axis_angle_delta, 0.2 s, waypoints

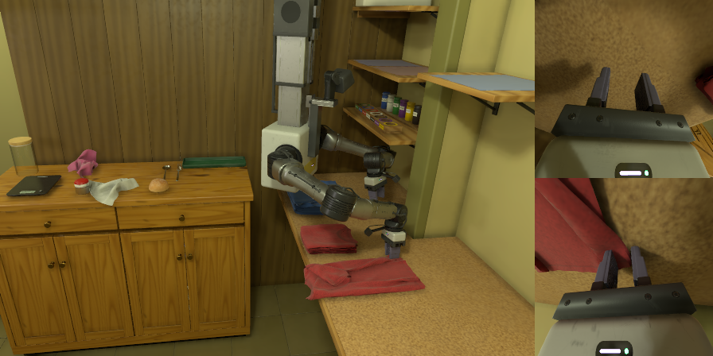R 524 -220 15, 9 -13 -99, -58 80 -16, 24. L 404 53 124, 21 1 -98, -44 -89 -10, 40. Base. Camera 605 -1630 891, -37 84 -39, 91 41 2

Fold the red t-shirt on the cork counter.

right position: 0.3 -0.6 -0.3; rotation: -0.78 -0.62 0.00 2.7; gripper: 1.7
left position: 0.0 -0.1 0.0
base: 0.0 0.0 0.0
